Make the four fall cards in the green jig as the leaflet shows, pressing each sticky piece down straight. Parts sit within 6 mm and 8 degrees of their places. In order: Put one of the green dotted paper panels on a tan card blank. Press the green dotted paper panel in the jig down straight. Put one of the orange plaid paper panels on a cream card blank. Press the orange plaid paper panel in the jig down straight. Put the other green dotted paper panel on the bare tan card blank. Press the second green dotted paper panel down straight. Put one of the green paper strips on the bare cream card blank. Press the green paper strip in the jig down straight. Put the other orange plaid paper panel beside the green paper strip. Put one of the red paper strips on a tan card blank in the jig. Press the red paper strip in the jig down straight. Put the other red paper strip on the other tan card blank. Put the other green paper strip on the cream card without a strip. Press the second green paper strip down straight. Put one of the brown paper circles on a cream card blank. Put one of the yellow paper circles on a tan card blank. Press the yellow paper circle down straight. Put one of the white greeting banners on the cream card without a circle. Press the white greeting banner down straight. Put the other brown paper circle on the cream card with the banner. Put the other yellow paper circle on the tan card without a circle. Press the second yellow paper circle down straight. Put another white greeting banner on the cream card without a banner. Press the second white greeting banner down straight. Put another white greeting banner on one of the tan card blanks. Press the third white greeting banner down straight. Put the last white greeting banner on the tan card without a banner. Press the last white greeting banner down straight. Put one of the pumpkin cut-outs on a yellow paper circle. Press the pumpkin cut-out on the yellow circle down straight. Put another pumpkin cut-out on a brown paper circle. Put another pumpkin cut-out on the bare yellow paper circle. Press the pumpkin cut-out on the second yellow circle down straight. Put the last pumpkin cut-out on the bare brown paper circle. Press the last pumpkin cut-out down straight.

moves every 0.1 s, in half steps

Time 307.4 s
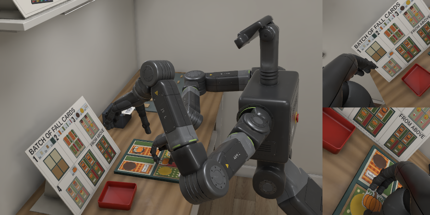C528 R492718543499600500404499527034t515519625i524567625m506568625r490543556l478542551e529668615 L468644485500600500591500458096t515512623i521394624m504394625r487393622l472396602e518651428

hold
hold
hold
R502520500500498500500
R504540501500496500500e504532499
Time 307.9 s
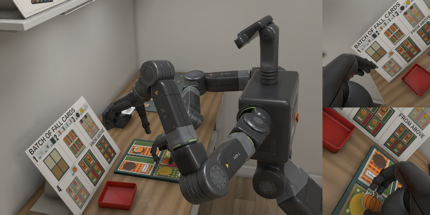C528 R492719543499600500404499526034t515519625i524567625m506568625r490543556l478542551e530668615 L468644485500600500591500458096t515512623i521394624m504394625r487393622l472396602e518651428

R504548501500496500500e508552499
R502538502t500507499i499497499m500497499e510556498
R502522502t500502500i500499500m500499500e509538497
R502508502t500499500i500501500m500501500
R502500500t500499500i500501500m500501500
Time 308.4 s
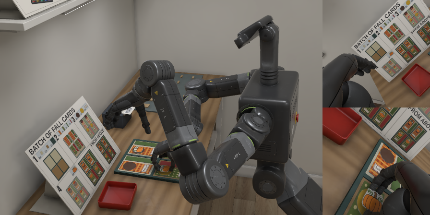C528 R492727543500600500403499524035t515518625i524568625m506569626r490543556l478542551e531678615 L468644485500600500591500458096t515512623i521394624m504394625r487393622l472396602e518650428

Rt500498500i500502500m500502500
Rt500498500i500503500m500503500
Rt500495500i500507500m500507500r500499501l500499501
Rt500497500i500508500m500507500r500500503l500500503
Rt501500500r500498506l500499504
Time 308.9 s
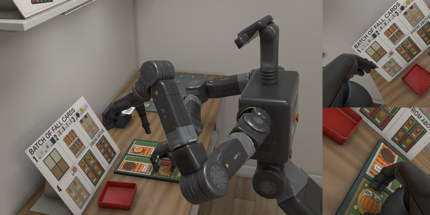C528 R492727543499600500403499525047t515513625i524575625m506575626r490542557l478541552e531678615 L468644485500600500591500458096t515512623i521394624m504394625r487393622l472396602e518650428

Rt500503500r500499503l501498506
Rr500497504
Rr500498504l501500502
Rl500500502
hold
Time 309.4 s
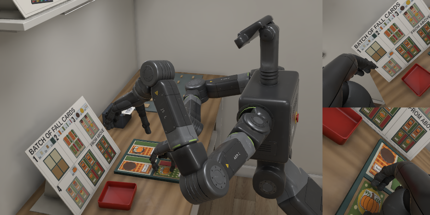C528 R492727543499600500403499525046t515516625i524577625m506578626r490539564l478540558e531678615 L468644485500600500591500458096t515512623i521394624m504394625r487393622l472396602e518650428

Rr500501502
hold
R506492501l501499501
R514482498498500498500
R529480496497500493500
R546488493498500488500
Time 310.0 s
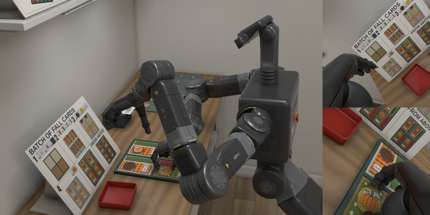C528 R495725542501600499403501525046t515516625i524577625m506578626r490540566l479539560e531678616 L468644485500600500591500458096t515512623i521394624m504394625r487393622l472396602e518650428

R543502494498500488500
R527514496
R508516499
R502510500
hold
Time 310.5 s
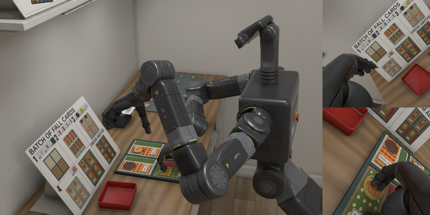C528 R500727541506600498403506525046t515516625i524577625m506577625r490540566l479539560e532680615 L468644485500600500591500458096t515512623i521394624m504394625r487393622l472396602e518650428

Ri499500500
hold
R502500502t500499500i499501500m500501500
R503480507
R504458515i500501500
R504452541e503470537
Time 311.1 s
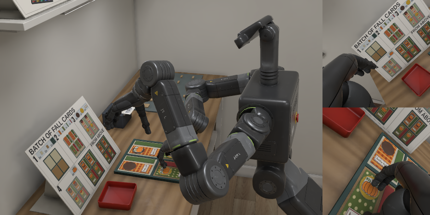C528 R501724542507600498403507525047t515516625i523578625m506578625r490540566l479539560e532679616 L468644485500600500591500458096t515512623i521394624m504394625r487393622l472396602e518651428

R507462572500500502500e510456568
R511474601e522450594
R513480613e537462605
R512484619500500500500e551478607
R512484619e561486604
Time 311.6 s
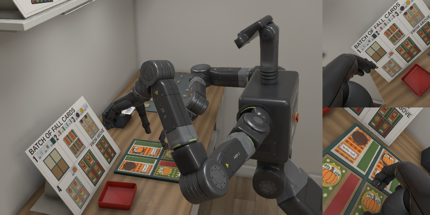C528 R503717568505600498403505525047t515516625i523578625m506578625r490540566l479539560e539670639 L468644485500600500591500458096t515512623i521394624m504394625r487393622l472396602e518651428

R514488619502502502500e570488600
R514490621e580488597
R514494619e590494590
R512494619500500502500e597504581
R512496621e604504574
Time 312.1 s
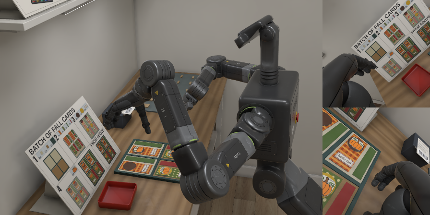C528 R505715595504600499403504525047t515516625i523578625m506578625r490540566l479539560e560668663 L468644485500600500591500458096t515512623i521394624m504394625r487393622l472396602e518651428

R514500621502502502500e605494566
R514500621
R514500619
R512498621500500502500
R514500621
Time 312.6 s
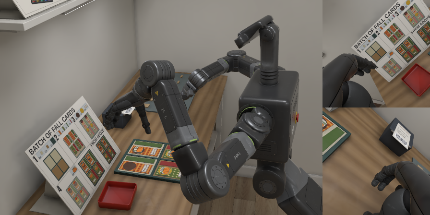C528 R508715627502600499403502526047t515516625i523578625m506578625r490540566l479539560e586666676 L468644485500600500591500458096t515512623i521394624m504394625r487393622l472396602e518651428

R514500621502502502500
R514500619502502502500
R512500621501502504500e576486507
R512502621e570484505
R512502621
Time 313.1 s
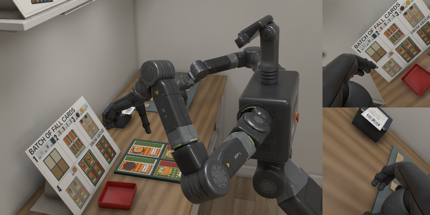C528 R511716657500600500404500527047t515516625i523578625m506578625r490540566l479539560e607664680 L468644485500600500591500458096t515512623i521394624m504394625r487393622l472396602e518651428

R513502615
R511502601502502502500
R509500576
R504500543
hold
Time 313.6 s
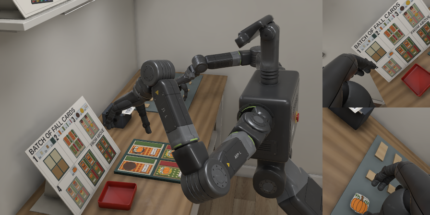C528 R513716676499600500404499528047t515516625i523578625m506578625r490540566l479539560e615663680 L469644485500600500591500458096t515512623i521394624m504394625r487393622l472396602e519651428

hold
hold
hold
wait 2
R500500498
hold
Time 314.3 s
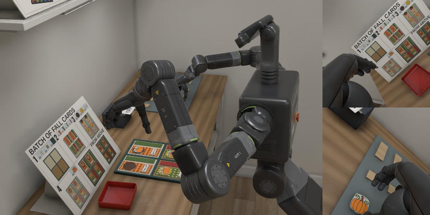C528 R513716676499600500404499528047t515516625i523578625m506578625r490540566l479539560e615663680 L468644485500600500591500458096t515512623i521394624m504394625r487393622l472396602e519651428

hold
hold
R502518500
R502538498500498500500
R502554498
R500554500
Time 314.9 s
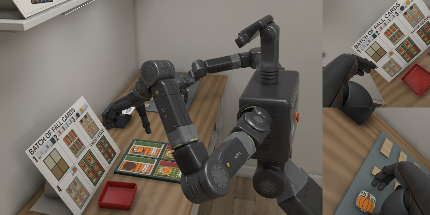C528 R513724676499600500404499527047t515516625i523578625m506578625r490540566l479539560e615665679 L468644485500600500591500458096t515512623i521394624m504394625r487393622l472396602e519651428

R500548500
R500534500
R500518500
hold
Rt501501500
Rt501504500i500497500m500497500
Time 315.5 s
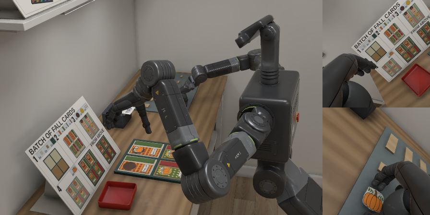C528 R513730676499600500404499527048t514515625i523578625m506578625r490540566l479539560e613667679 L469644485500600500591500458096t515512623i521394624m504394625r487393622l472396602e519651428

Rt501509500i500492500m500492500
Rt501512500i500488500m500488500
Rt501513500i500488500m500488500
Rt501514499i500495500m500495500
Rt501505499i500500499m500500499
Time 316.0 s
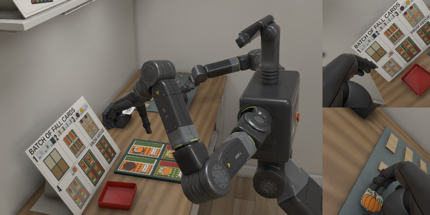C528 R513730676500600500404500527035t514518626i524567626m506567626r490540566l479539560e614667679 L469644485500600500591500458096t515512623i521394624m504394625r487393622l472396602e519651428

Rt501510498i500498499m500498498r500500499l500501499
Rt502514497i499496499m500496498r500500497l501500497
Rt502516497i499495499m500495498
Ri499495499m500495499r500500497l501500497
Rr500500497l501500497
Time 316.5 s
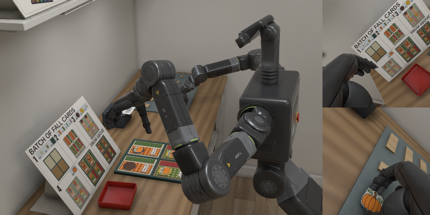C528 R513730676500600500404500527034t514518625i523567625m506567625r490540563l479539557e613667679 L469644485500600500591500458096t515512623i521394624m504394625r487393622l472396602e519651428

Rr500500497
Rr500500497l500500498
Rr500500497l500500498
R498494502500500502500
R498476500r500501497l500501498
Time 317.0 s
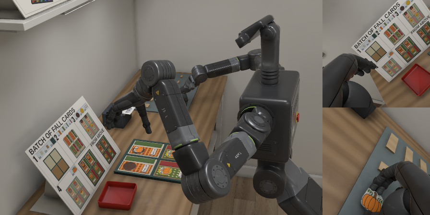C528 R513730676500600500404500527034t514518625i523567625m506567625r491540559l479539553e614667679 L469644485500600500591500458096t515512623i521394624m504394625r487393622l472396602e519651428

R494458489
R488454474
R477462450e471492502
R465470426t501514498i500494499m500494498r499501499l500501499e449496500
R455476406e437496501
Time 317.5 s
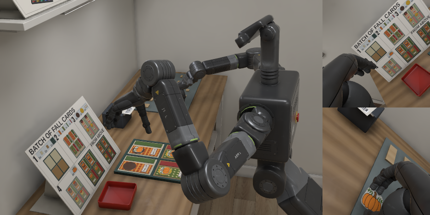C528 R509721667499600500404499527033t515519625i524568625m506568626r490541557l479540552e609665680 L469644485500600500591500458096t515512623i521394624m504394625r487393622l472396602e518651428

R453478398
R451478396i499493498r500502499l500501499
R451480396
R451484396
R451488396
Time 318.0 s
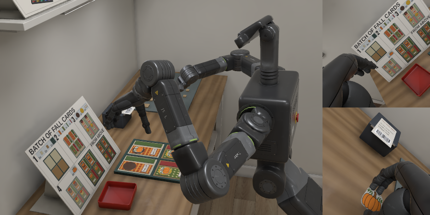C528 R498717644499600500404499527033t515519625i524568625m507568626r490543556l478542550e588666677 L468644485500600500591500458096t515512623i521394624m504394625r487393622l472396602e518651428

R451490396e400502465
R451494394e401500459
R451496394e402502451
R451500394e403506443
R451498396
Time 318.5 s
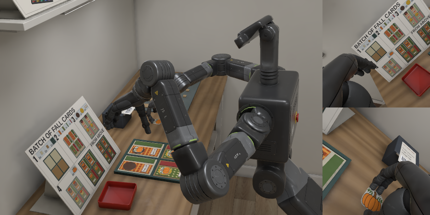C528 R484715615499600500404499527033t515519625i524568625m507568626r490543556l478542550e564667666 L468644485500600500591500458096t515512623i521394624m504394625r487393622l472396602e518651428

R453500396
R453498396
R453502394e422502415
R453500396e428498412
R453502396e433498407
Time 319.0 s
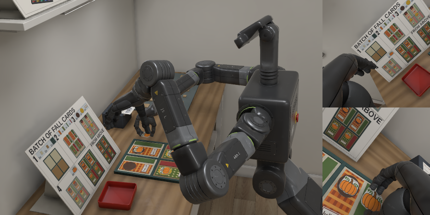C528 R472716588499600500404499527033t515519625i524568625m507568626r490543556l478542550e543668646 L468644485500600500591500458096t515512623i521394624m504394625r487393622l472396602e518651428

R453504396e440504402
R453504396e447502397
R455504398
R456504400
R462504415
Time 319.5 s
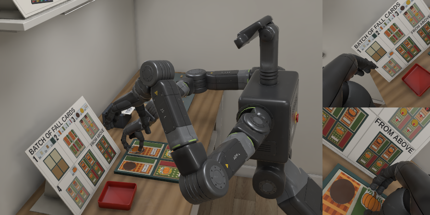C528 R461717565500600500404500527033t515519625i524568625m507568626r490543556l478542550e531669621 L468644485500600500591500458096t515512623i521394624m504394625r487393622l472396602e518651428

R471502437
R483500463
hold
hold
hold
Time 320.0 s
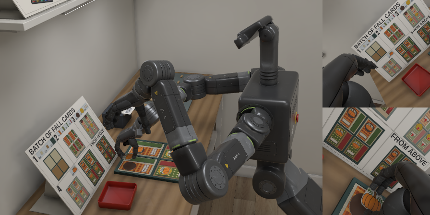C528 R455718553499600500404499527033t515519625i524568625m507568626r490543556l478542550e529670610 L468644485500600500591500458096t515512623i521394624m504394625r487393622l472396602e518651428

hold
hold
hold
hold
R504496503
hold
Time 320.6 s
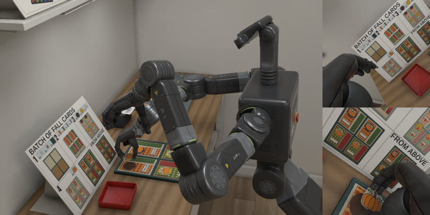C528 R455718553499600500404499527033t515519625i524568625m507568626r490543556l478542550e529670610 L468644485500600500591500458096t515512623i521394624m504394625r487393622l472396602e518651428

hold
hold
R502508500500496500500
R502522500500490500500
R504534501500488500500e503514505
R504536501500488500500e503514505
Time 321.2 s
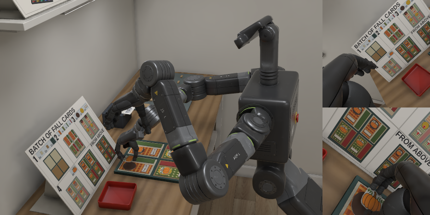C528 R456722553499600500402499522033t515519625i524568625m507568626r490543556l478542550e529672611 L468644485500600500591500458096t515512623i521394624m504394625r487393622l472396602e518651428

R502532500e504514501
R502526500t500511498i499495499m499495498e503514496
R502514500t500504500i500498500m500498500
Rt500499500i500501500m500501500
Rt500499500i500501500
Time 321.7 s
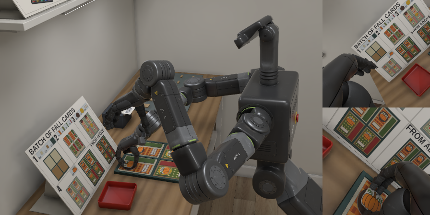C528 R455728553499600500402499519035t514518625i524568626m507568626r490543556l478542550e530674612 L468644485500600500591500458096t515512623i521394624m504394625r487393622l472396602e518651428

Rt500498500i500502500m500502500
Rt500498500i500503500m500503500
Rt500495500i500507500m500507500r500499501l500499501
Rt500497500i500507500m500508500r500499502l501497503
Rt501500500r500498506l500499504
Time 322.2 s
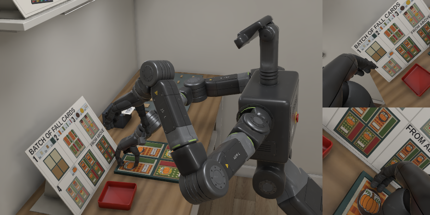C528 R456728553499600500402499519046t514514625i524575626m507575626r490542556l478541551e530674612 L468644485500600500591500458096t515512623i521394624m504394625r487393622l472396602e518651428

Rr500499504l501498504
Rt501502500r500497505l500499505
Rr500498504
Rl500500503
Rr500500502l501500502
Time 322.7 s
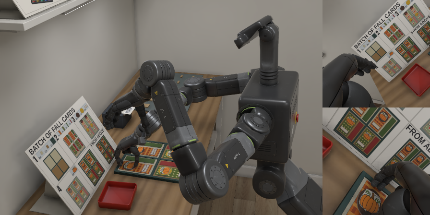C528 R456728553499600500402499519047t515516625i524577626m507578626r490539564l478539558e530674612 L468644485500600500591500458096t515512623i521394624m504394625r487393622l472396602e518651428

hold
Rr500501501
R508492499r500501501
R516482498498498498500
R531478497497498493500
R544486492498500488500r500500501
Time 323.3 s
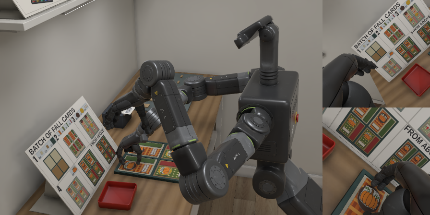C528 R459725552502600499402502518047t515516625i524577626m507578626r490540565l479539559e530673613 L468644485500600500591500458096t515512623i521394624m504394625r487393622l472396602e518651428

R544502492498500488500
R525514496
R510516500
hold
hold
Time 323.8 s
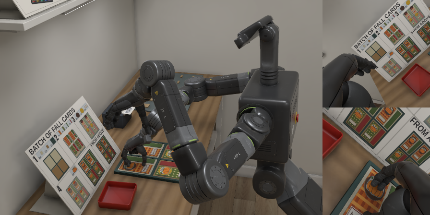C528 R464727552506600498402506518047t515516625i524577626m507578625r490540566l479539559e530674614 L468644485500600500591500458096t515512623i521394624m504394625r487393622l472396602e518651428

R506480503501500504500
R511456506503500509500t500498500i499503500m500502500
R530428519502500510500t500493500i499508500m500508500e503462535
R550416532501500508500t500487500i500513500m500513500e508456554
R564410544t500486500i500514500m500514500e514454565
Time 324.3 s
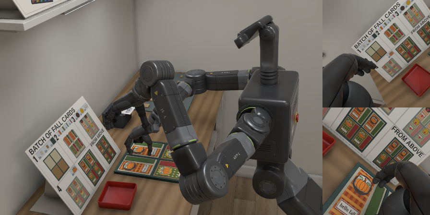C528 R470714556500600500402500518065t515507625i524587626m507588626r490540566l479539559e531669621 L468644485500600500591500458096t515512623i521394624m504394625r487393622l472396602e518650428

R573412550t500490499e518458565
R575412552
R573418550
R561432540t500499500
R544450529
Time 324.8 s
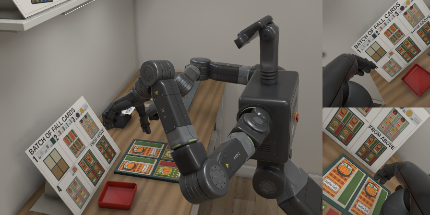C528 R485696566499600500402499518079t515500624i523594626m507594626r490540566l479539559e537660636 L468644485500600500591500458096t515512623i521394624m504394625r487393622l472396602e518651428

R524472516
hold
hold
hold
hold
R504498503
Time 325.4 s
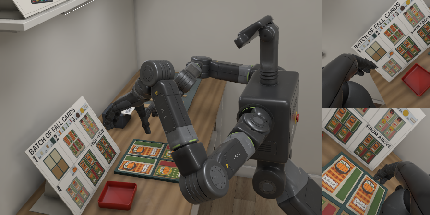C528 R488693568500600500402500518080t515499624i523594626m507594626r490540566l479539559e538658638 L468644485500600500591500458096t515512623i521394624m504394625r487393622l472396602e518651428

hold
hold
hold
hold
hold
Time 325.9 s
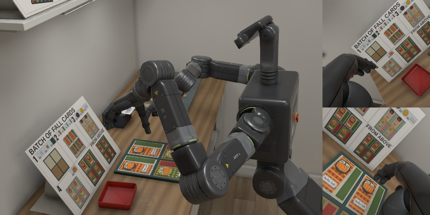C528 R488693568500600500402500518080t515499624i523594626m507594626r490540566l479539559e538658638 L468644485500600500591500458096t515512623i521394624m504394625r487393622l472396602e518651428

hold
hold
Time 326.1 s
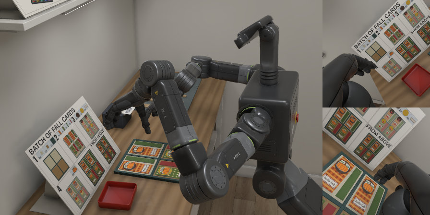C528 R488693568500600500402500518080t515499624i523594626m507594626r490540566l479539559e538658638 L468644485500600500591500458096t515512623i521394624m504394625r487393622l472396602e518651428

R502498500
done
